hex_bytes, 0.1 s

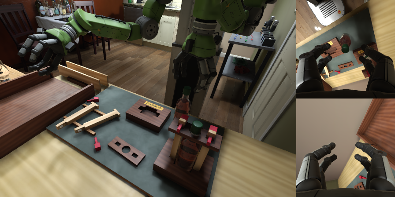R -345 218 457, -36 33 -87, -17 90 41, 50, tips 18 -33 147, 18 33 147, -18 33 147, -18 -33 147. L 153 245 447, -1 100 0, 54 0 -84, 77, tips 18 46 146, 18 -46 147, -18 -46 147, -18 46 147. Base. Camera 1281, 4 59 81, 100 -6 0

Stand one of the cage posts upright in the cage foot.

81F82A81F7807BF7419A3800800800800800800800800800800800800800800800800800800644800800800800800800800800800800800800800800800
